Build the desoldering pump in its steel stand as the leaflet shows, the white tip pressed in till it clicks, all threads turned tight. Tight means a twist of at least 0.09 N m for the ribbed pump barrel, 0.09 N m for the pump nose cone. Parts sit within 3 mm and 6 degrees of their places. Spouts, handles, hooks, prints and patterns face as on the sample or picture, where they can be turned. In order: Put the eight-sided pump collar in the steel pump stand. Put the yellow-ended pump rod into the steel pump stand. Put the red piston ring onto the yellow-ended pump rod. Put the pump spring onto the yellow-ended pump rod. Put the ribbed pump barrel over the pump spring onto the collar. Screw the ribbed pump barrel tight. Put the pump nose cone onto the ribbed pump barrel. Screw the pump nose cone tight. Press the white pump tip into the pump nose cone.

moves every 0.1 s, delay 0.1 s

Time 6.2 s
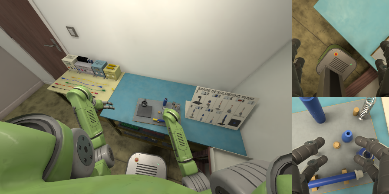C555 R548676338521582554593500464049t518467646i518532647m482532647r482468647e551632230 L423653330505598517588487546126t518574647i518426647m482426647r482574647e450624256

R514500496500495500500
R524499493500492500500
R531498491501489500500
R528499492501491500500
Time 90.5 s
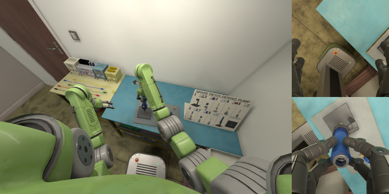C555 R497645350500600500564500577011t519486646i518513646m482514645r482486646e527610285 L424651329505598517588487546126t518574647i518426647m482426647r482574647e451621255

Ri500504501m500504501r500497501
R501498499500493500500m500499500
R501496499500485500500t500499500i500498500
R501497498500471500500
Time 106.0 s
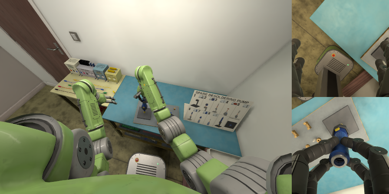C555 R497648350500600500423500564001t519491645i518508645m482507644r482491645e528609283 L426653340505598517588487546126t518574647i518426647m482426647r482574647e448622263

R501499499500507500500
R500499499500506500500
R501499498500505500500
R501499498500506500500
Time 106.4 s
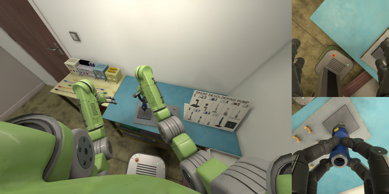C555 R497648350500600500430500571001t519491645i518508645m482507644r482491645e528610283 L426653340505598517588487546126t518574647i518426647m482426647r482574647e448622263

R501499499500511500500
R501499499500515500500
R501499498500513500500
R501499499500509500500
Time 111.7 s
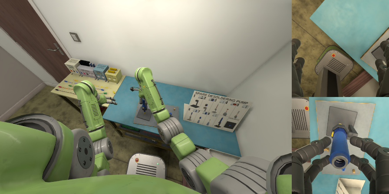C555 R497650350501600501511499599030t519478647i518524647m482522647r482477647e528613283 L426655340505598517588487546126t518574647i518426647m482426647r482574647e448624263

R501493498
R500486499
R500478499
R501472499
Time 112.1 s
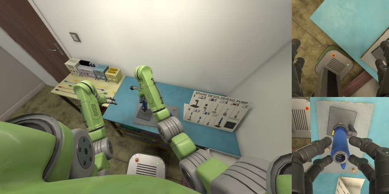C555 R497646350501600501511499599027t519479647i518522647m482522647r482478647e527611283 L426655340505598517588487546126t518574647i518426647m482426647r482574647e448624263

R502469498500499500500
R503472498500496500500
R511482498500487500500
R521493497500477500500
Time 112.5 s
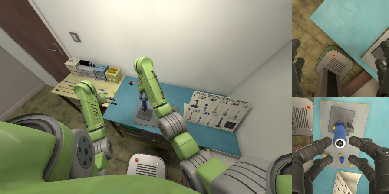C555 R498634350501600501505499600027t519479647i518522647m482522647r482478647e527601284 L426655340505598517588487546126t518574647i518426647m482426647r482574647e448624263

R529502497500469500500
R533507498499463500500
R533511498499461500500
R532515497500461499500
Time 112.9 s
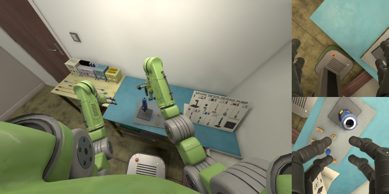C555 R510636349500600501457499590027t519479647i518522647m482522647r482478647e533599281 L426655340505598517588487546126t518574647i518426647m482426647r482574647e448624263

R531517497500461499500
R529518497500461500500
R528520497500461500500
R528521498500461499500
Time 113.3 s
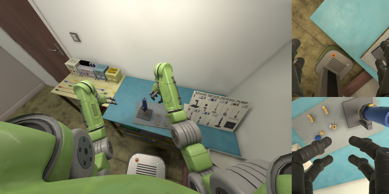C555 R523644348499600501414499551027t518479647i518522647m482522647r482478647e540602276 L426655340505598517588487546126t518574647i518426647m482426647r482574647e448624263

R527523498500461499500
R526524498500461500500
R525524497500461500500
R523525497501461499500
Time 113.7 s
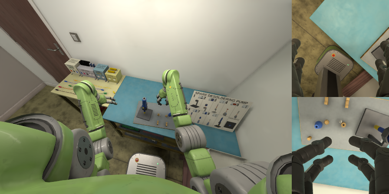C555 R535654348499600500400499494027t518479647i518522647m482522647r482478647e544605273 L426655340505598517588487546126t518574647i518426647m482426647r482574647e448624263

R522526498501461499500
R522527498500461499500
R520528498500460500500
R519529498500461500500
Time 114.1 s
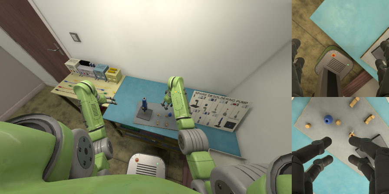C555 R544666347500600500421500438027t518479647i518522647m482522647r482478647e548609270 L426655340505598517588487546126t518574647i518426647m482426647r482574647e448624263

R518530498501461499500
R516530498501461500500
R515530498500461500500
R514530498501461499500
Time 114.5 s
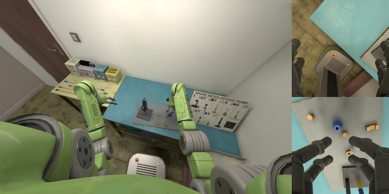C555 R552680347499600500469500405027t518479647i518522647m482522647r482478647e550612269 L426655340505598517588487546126t518574647i518426647m482426647r482574647e448624263

R511529498501464500500
R507526498500469500500
R504518499501477500500
R502511499501486500500
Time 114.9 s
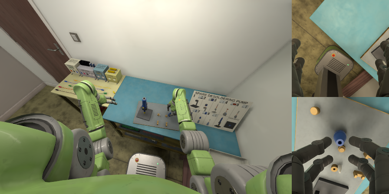C555 R555692346500600500520500402027t518479647i518522647m482522647r482478647e552615271 L426655340505598517588487546126t518574647i518426647m482426647r482574647e448624263

R501505499501494500500
hold
hold
R500498499500500500500
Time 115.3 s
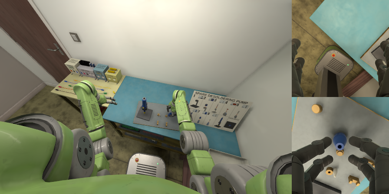C555 R556694346500600501528501404027t518479647i518522647m482522647r482478647e552616271 L426655340505598517588487546126t518574647i518426647m482426647r482574647e448624263

hold
R500500500e500506501
R501506500e500508502
R501512500e500506504
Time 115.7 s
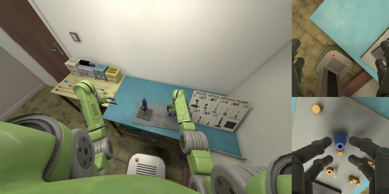C555 R556693347500600500528501404027t518479647i518522647m482522647r482478647e552616271 L426654340505598517588487546126t518574647i518426647m482426647r482574647e448623263

R500517500e500504505
R500521498t500503500i500497500m500497500r500503500
R500518499t500508500i500491500m500491500r500506500
R500514499500499500500i500494500m500494500
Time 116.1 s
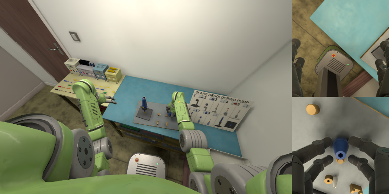C555 R556701347500600500528500404025t519480647i518521647m482521647r482480647e552617272 L426653340505598517588487546126t518574647i518426647m482426647r482574647e447623264

R500507499i500494500m500494500r500506500
Rt500504500i500495500m500495500r500506500
Rt500502500i500496499m500496499r500504499
Rt500506498i500491497m500491497r500508497
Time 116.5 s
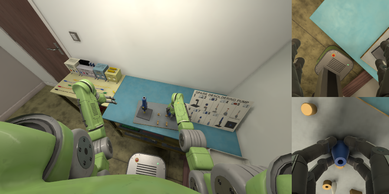C555 R556703347500600500529500404010t519487647i518513647m482513647r482486647e552619273 L426653340505598517588487546126t518574647i518426647m482426647r482574647e447623264

Rt500507497i500490495m500490495r500510495
Ri500491496m500491496r500509496
Rt500506498i500492497m500492497r500508497
Rm500493498r500507498
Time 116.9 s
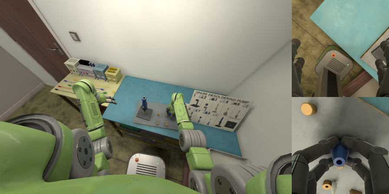C555 R556703347500600500529500404004t519490646i518510645m482509645r482490645e552619273 L426653340505598517588487546126t518574647i518426647m482426647r482574647e447623264

hold
hold
hold
R500500500
Rt499504498i500494498m500495498r500505498
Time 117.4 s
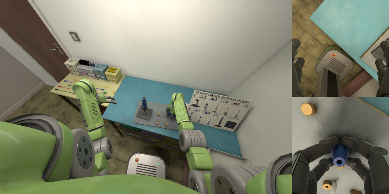C555 R556703347500600500529500404003t519491646i518510646m482509646r482490646e552619273 L426653340505598517588487546126t518574647i518426647m482426647r482574647e447623264

hold
Ri500495498m500496498
hold
R500496499t499505498i500493498m500494498r500506498
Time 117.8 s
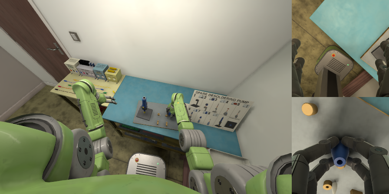C555 R556704347500600500529500404004t519490646i518510646m482509646r482490646e552619273 L426653340505598517588487546126t518574647i518426647m482426647r482574647e447623264

R500490499i500493497
R498479499500495500500
R495466498500487500500m500493497
R490456499500480500500
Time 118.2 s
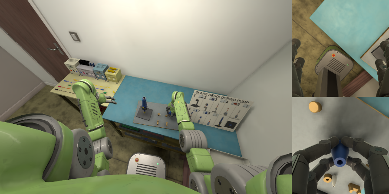C555 R555697347500600500535500406003t519491646i518509646m482509646r482490646e552617272 L426653340505598517588487546126t518574647i518426647m482426647r482574647e447623263

R485451500500476500500i500494498m500494498
R481449500500474500500
R478449500499474500500
R476451500499474501500r500505498e493482504
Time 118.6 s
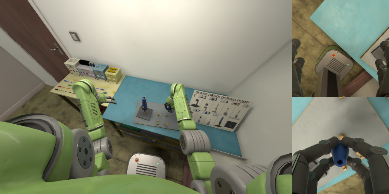C555 R548676347500600501565501424003t519491646i518510646m482509646r482490646e550610270 L426653340505598517588487546126t518574647i518426647m482426647r482574647e447623264

R474451501500474501500t499504498i500495498m500495498r500504498e492488505
R472452500500474500500m501496498e491489508
R470453500499474500500t499503499i501496499r501503499e489488511
R467455500499474501500t500504498i501495498m501495498r501504498e488487513
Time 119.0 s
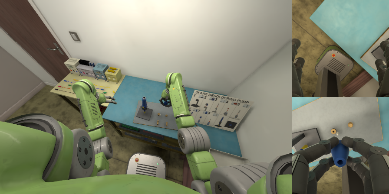C555 R537655348499600501589501455003t519490646i518510646m482510646r482490646e546603271 L426653340505598517588487546126t518574647i518426647m482426647r482574647e447623264

R464457501500474501500t500505498i501493497m501493497r501506498e487483512
R462460501500474501500e485481514
R460463501500474501500
R457469501500474501500
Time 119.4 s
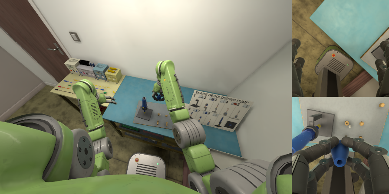C555 R521637349498600500600502493003t519491646i518510646m482509646r482490646e541597276 L426653340505598517588487546126t518574647i518426647m482426647r482574647e448623264

R454475501501474500500t499505498
R457488500501477500500i501493497r501506497
R465503500500481501500
R477513500500485501500
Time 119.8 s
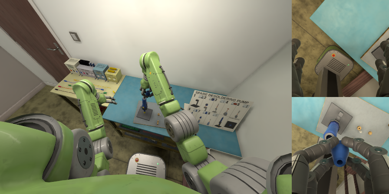C555 R501630350499600500596501529003t519491646i518509646m482509646r482490645e532588280 L426653340505598517588487546126t518574647i518426647m482426647r482574647e448623263

R490515499501489501500
R498511499501494501500e500505498
R501505498
hold
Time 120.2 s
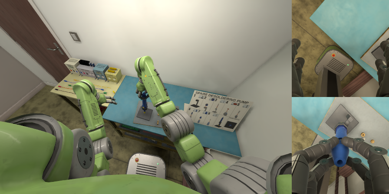C555 R497635350498600500590502543003t519491646i518509646m482509646r482490645e529591281 L426654340505598517588487546126t518574647i518426647m482426647r482574647e448623263

hold
hold
R501501499501500500500
R502503499501500499500
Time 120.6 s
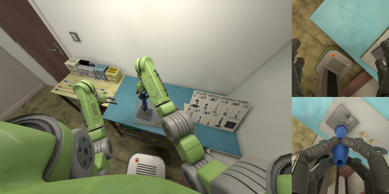C555 R497636350498600501591502542003t519491646i518509646m482509646r482490645e529591281 L426654340505598517588487546126t518574647i518426647m482426647r482574647e448623263

R502505499
R501506498
R501504498
hold
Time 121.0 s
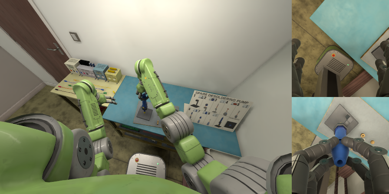C555 R497638350499600501591501542002t519491645i518509645m482509646r482490645e529592280 L426654340505598517588487546126t518574647i518426647m482426647r482574647e448623263

hold
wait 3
Rt499506497i501494497m501493497r501506498
Ri501494497m501493497r501506498
Ri501494498m501493498r501506499
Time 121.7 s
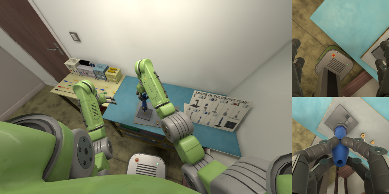C555 R497638350499600501591501542002t519491645i518509645m482509645r482490645e529592280 L426654340505598517588487546126t518574647i518426647m482426647r482574647e448623263

Rt499505498i501494498m501493498r501506498
hold
R501499498500501500500i501493497m501493497r501506497
R501500499500508500500i501494498m501494497r501505498
R501501499500518500500t499504498i501495498m501495497r501504498
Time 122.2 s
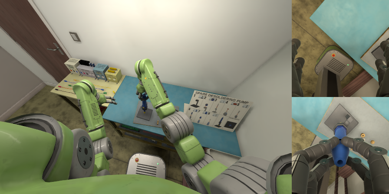C555 R497638350499600501591501542002t519491645i518509646m482509646r482490646e529592280 L426654340505598517588487546126t518574647i518426647m482426647r482574647e448623263

R501500498500532500500i501496499m501495498r501503499
R501500498499545500500i501495498m501494498r501504498
R501500499499550500500t499505498i501494498m501493498r501505498
R501500499500551500500i501493497m501492497r501506498
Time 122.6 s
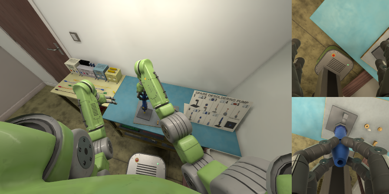C555 R497638350499600501600501497002t519491645i518509646m482510646r482490645e529595281 L426654340505598517588487546126t518574647i518426647m482426647r482574647e448623264

R501500499500552500500i501494497m501493497r501506498
R501500499500552501500i501494498m501493497r501506498e499505502 Le500501501
R501500499500552501500i501494498m501493497r501506498
R501500498500552500500i501494498m501493497r501505498
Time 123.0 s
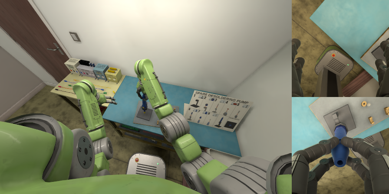C555 R497639350499600501569501427002t519491645i518509645m482509646r482490645e529598282 L426654340505598517588487546126t518574647i518426647m482426647r482574647e448624263

R501500499500551500500i501494498m501493497r501506498
R501500499500551500500i501494498m501493497r501506498
R501500499499552501500i501494498m501493497r501505498
R501500499500552501500i501494498m501493498r501505498
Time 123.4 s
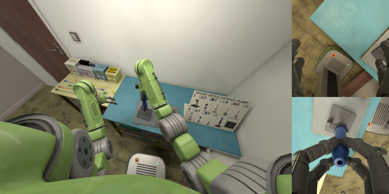C555 R497639350500600501497501400002t519491645i518509646m482509646r482490646e528602283 L426654340505598517588487546126t518574647i518426647m482426647r482574647e448624264

R501500499500551500500i501495498m501493498r501505498
R500500498499551500500i501495498m501494498r501505498
R501500499500552501500i501495498m501494497r501504498
R501500499500551501500t499504498i501496498m501495497r501504498
